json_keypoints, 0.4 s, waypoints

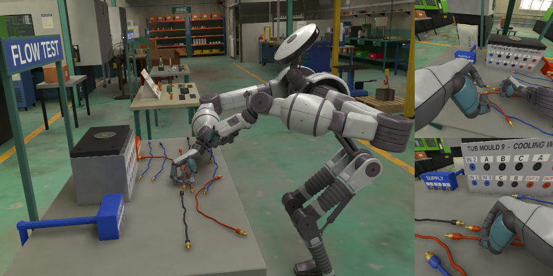R 750 305 2, 4 55 -84, 100 -7 0, 0, tips 25 45 134, 28 65 135, 9 55 88. L 596 399 203, 23 -51 -83, -91 -42 1, 10, tips 24 -37 133, 26 -79 136, 8 -55 92. Base. Camera 756 1872 667, -7 -96 -28, -99 9 -5
{"right": {"points": [745.4, 239.8, 102.5, 740.4, 306.1, 2.1, 760.3, 304.6, 2.1], "thumb": [25.2, 45.4, 133.6], "index": [27.8, 65.1, 135.3], "middle": [8.5, 54.6, 87.9]}, "left": {"points": [569.1, 460.5, 302.4, 582.6, 393.0, 203.0, 609.6, 405.4, 202.7], "thumb": [24.0, -37.0, 133.2], "index": [26.4, -79.4, 135.6], "middle": [8.1, -54.8, 92.4]}, "base": [0.0, 0.0, 0.000]}

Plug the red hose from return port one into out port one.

{"right": {"points": [745.8, 240.5, 127.2, 740.9, 306.8, 26.8, 760.8, 305.3, 26.8], "thumb": [26.3, 62.0, 124.5], "index": [31.0, 50.5, 126.3], "middle": [8.6, 54.7, 81.4]}, "left": {"points": [569.4, 460.6, 302.2, 582.7, 393.0, 202.7, 610.1, 405.5, 202.5], "thumb": [24.1, -37.1, 133.2], "index": [25.8, -79.8, 135.6], "middle": [8.0, -54.8, 92.5]}, "base": [0.2, 0.0, 0.000]}
